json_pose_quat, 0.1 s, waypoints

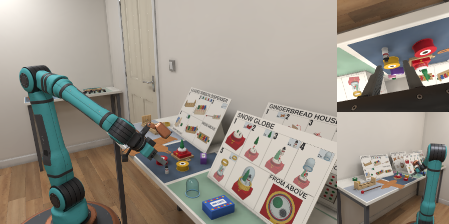R 235 -491 884, 63 -30 -72, 44 90 1, 42. Camera -527 -1125 1366, 77 59 -26, 60 -80 -4
{"arm": {"position": [0.235, -0.491, 0.884], "rotation": [0.367, 0.210, 0.903, -0.080], "gripper": 0.042}}

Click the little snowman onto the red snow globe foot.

{"arm": {"position": [0.230, -0.483, 0.881], "rotation": [0.389, 0.393, 0.810, -0.192]}}
